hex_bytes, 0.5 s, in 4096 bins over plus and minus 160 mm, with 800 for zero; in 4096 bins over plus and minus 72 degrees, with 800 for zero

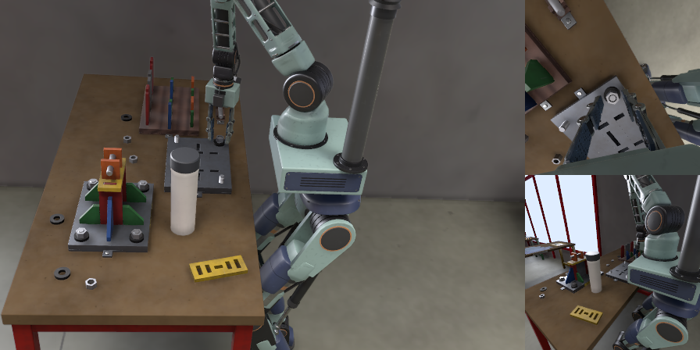R -35 1037 1721, 0 100 -1, 97 0 -24, 44. Base. Camera 1839, 6 56 82, 99 -10 0

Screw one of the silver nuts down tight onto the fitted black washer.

8028038077FA80019AAEE800800800
